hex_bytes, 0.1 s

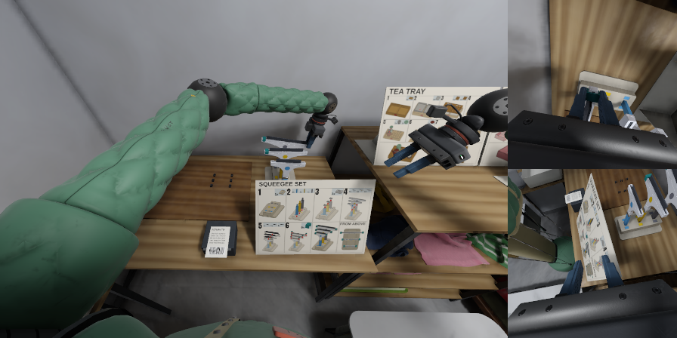R 390 320 347, -62 79 1, 2 0 100, 36. L 272 491 712, -15 99 0, -1 0 -100, 22. Base. Camera 696, 0 68 73, 100 1 0

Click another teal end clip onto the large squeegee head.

8007FB7FE800800800ACE8018057FC800800800FF5800800800
